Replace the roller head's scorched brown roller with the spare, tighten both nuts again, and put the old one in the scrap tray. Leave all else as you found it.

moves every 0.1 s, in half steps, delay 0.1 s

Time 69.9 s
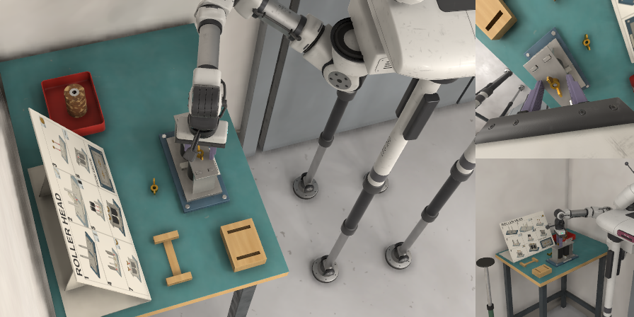C560 R517895469500600500400500508044e529844557

R468498468500490500500
R469498479500490500500
R467500495498492501500
R467500508498492501500
R471500524500490500500
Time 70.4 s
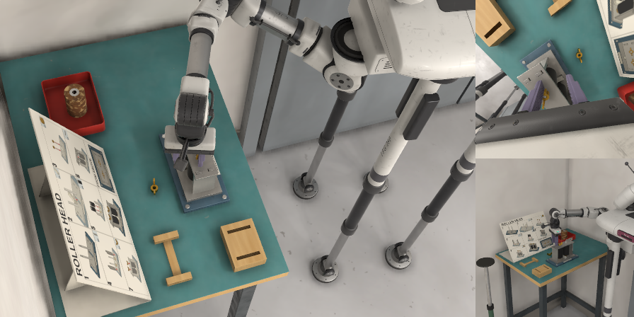C560 R510894463501600500400501500045e526845552

R482500534501490502500
R496500539501490502500
R505500541500490500500
R517500534500490500500
R528500523500490500500
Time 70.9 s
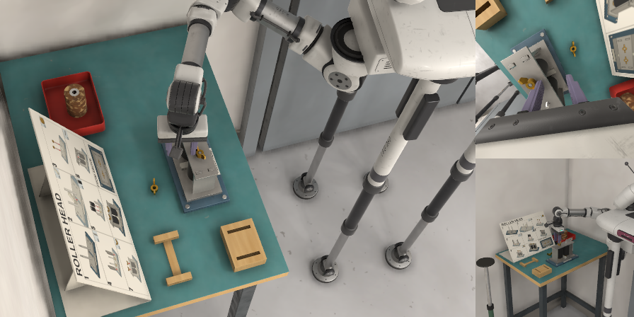C560 R507895473500600500400500490044e529847561

R533500505502490499500
R535500491502490499500
R533500476500488500500
R526500464500490500500
R513500457500490500500
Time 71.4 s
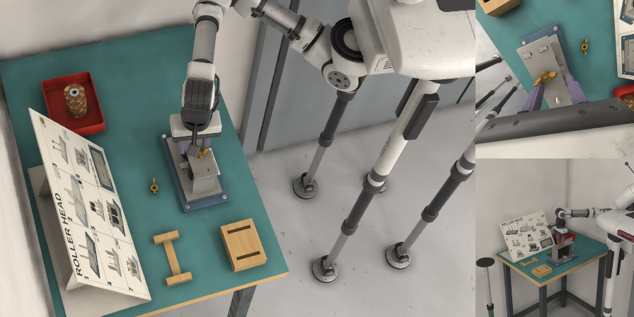C560 R514895472500600500402500481044e529847561

R502500455500490500500
R487500462500490500500
R476500471500490500500
R469500485499490498500
R466500498500492500500
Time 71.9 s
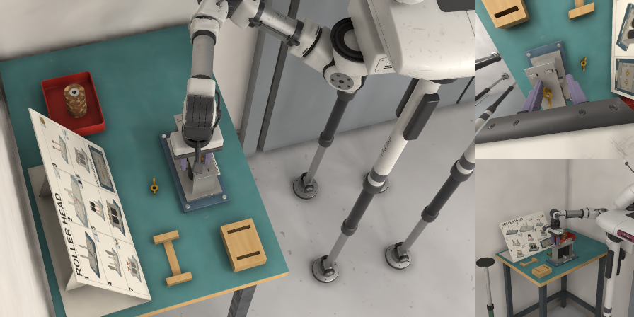C560 R513895462500600500404500472045e526847551

R467500515500492500500
R473500527500490500500
R483500536498490501500
R494500540501490502500
R508500538501490502500
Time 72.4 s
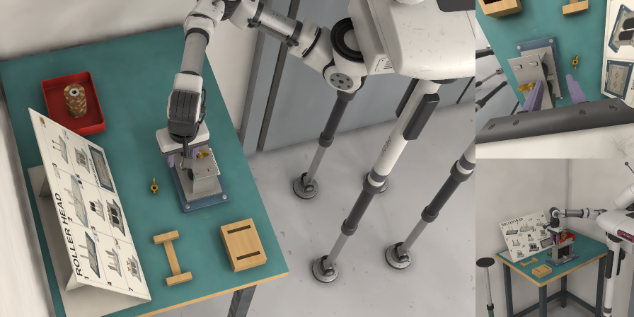C560 R506895467500600500407500463044e526849556

R520500530500490500500
R529500516502490499500
R536500502502490499500
R537500485500490500500
R534500474499490498500
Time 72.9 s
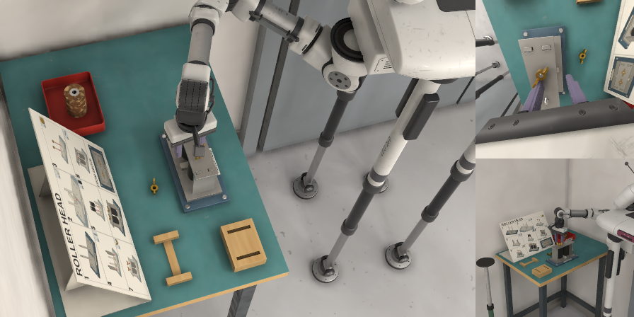C560 R512895472500600500411500455044e528849560

R525500463499490498500
R513500457500490500500
R499500459500490500500
R487500466500490500500
R477500478500490500500
